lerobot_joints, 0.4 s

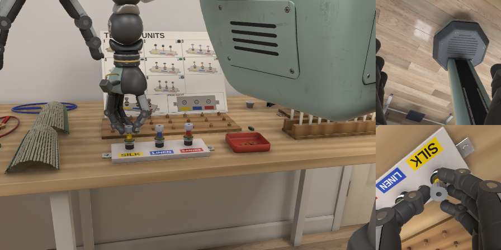R joints 95 2 -109 80 -72 9 133, 526 35 74, -1 1 -100, 82 58 0, 17, tips 0 -17 145, 23 8 145, 0 18 147, -23 8 145. L joints 147 53 -123 140 -75 32 -99, 360 245 282, 0 0 -100, 0 -100 0, 126, tips 0 76 145, 23 -74 147, 0 -74 147, -23 -74 147. Torso joints 709. Base. Camera -178 380 356, 76 -56 -34, -59 -81 2
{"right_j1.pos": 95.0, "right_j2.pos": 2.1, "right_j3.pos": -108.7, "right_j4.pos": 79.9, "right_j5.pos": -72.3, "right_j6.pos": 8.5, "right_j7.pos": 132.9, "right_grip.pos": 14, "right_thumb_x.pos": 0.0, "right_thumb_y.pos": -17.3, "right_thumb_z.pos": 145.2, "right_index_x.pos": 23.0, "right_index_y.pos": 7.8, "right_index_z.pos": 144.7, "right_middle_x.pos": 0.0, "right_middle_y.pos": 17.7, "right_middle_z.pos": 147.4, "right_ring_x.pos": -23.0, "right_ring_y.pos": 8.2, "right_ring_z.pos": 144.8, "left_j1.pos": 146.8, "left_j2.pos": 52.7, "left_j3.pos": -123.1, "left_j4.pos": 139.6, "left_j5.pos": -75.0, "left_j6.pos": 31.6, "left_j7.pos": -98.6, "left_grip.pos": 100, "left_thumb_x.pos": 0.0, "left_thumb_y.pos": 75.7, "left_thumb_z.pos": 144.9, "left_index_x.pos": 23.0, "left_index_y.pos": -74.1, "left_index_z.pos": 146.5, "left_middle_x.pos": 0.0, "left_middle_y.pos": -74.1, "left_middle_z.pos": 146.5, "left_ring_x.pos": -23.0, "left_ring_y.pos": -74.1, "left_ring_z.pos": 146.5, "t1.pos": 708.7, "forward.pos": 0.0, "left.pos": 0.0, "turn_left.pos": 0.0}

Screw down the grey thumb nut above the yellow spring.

{"right_j1.pos": 95.5, "right_j2.pos": 2.2, "right_j3.pos": -108.7, "right_j4.pos": 80.2, "right_j5.pos": -72.2, "right_j6.pos": 8.7, "right_j7.pos": 131.3, "right_grip.pos": 17, "right_thumb_x.pos": 0.0, "right_thumb_y.pos": -18.4, "right_thumb_z.pos": 144.4, "right_index_x.pos": 23.0, "right_index_y.pos": 10.6, "right_index_z.pos": 144.7, "right_middle_x.pos": 0.0, "right_middle_y.pos": 21.1, "right_middle_z.pos": 147.5, "right_ring_x.pos": -23.0, "right_ring_y.pos": 11.0, "right_ring_z.pos": 144.9, "left_j1.pos": 147.3, "left_j2.pos": 52.7, "left_j3.pos": -122.9, "left_j4.pos": 139.4, "left_j5.pos": -75.3, "left_j6.pos": 32.3, "left_j7.pos": -98.8, "left_grip.pos": 100, "left_thumb_x.pos": 0.0, "left_thumb_y.pos": 75.8, "left_thumb_z.pos": 144.8, "left_index_x.pos": 23.0, "left_index_y.pos": -74.1, "left_index_z.pos": 146.5, "left_middle_x.pos": 0.0, "left_middle_y.pos": -74.1, "left_middle_z.pos": 146.5, "left_ring_x.pos": -23.0, "left_ring_y.pos": -74.1, "left_ring_z.pos": 146.5, "t1.pos": 705.1, "forward.pos": 0.0, "left.pos": 0.0, "turn_left.pos": 0.0}
